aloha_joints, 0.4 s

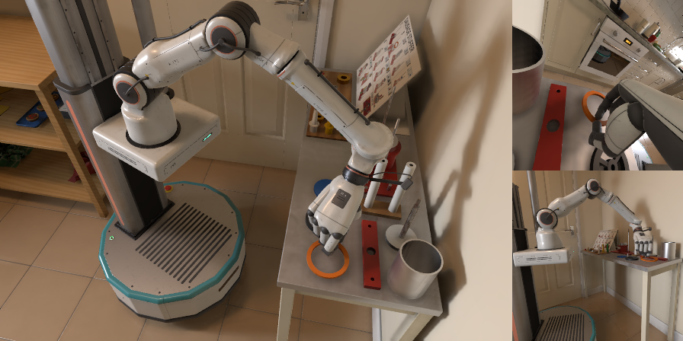R joints -13 50 77 -61 83 103, 702 11 764, 0 0 -100, -9 -100 0, 0, tips 24 52 155, 26 77 157, 9 63 89, -14 60 80, -31 59 72. Torso joints 458. Base. Camera 840 -543 1594, -40 57 -71, 82 57 -1
[-0.226, 0.876, 1.348, -1.072, 1.447, 1.796, 0.00, 0.024, 0.052, 0.155, 0.026, 0.077, 0.157, 0.009, 0.063, 0.089, -0.014, 0.060, 0.080, -0.031, 0.059, 0.072, 0.458, 0.000, 0.000, 0.000]

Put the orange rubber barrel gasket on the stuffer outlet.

[-0.226, 0.841, 1.352, -1.078, 1.482, 1.762, 0.00, 0.025, 0.056, 0.153, 0.027, 0.073, 0.155, 0.009, 0.064, 0.089, -0.014, 0.062, 0.080, -0.031, 0.059, 0.072, 0.457, 0.000, 0.000, 0.000]
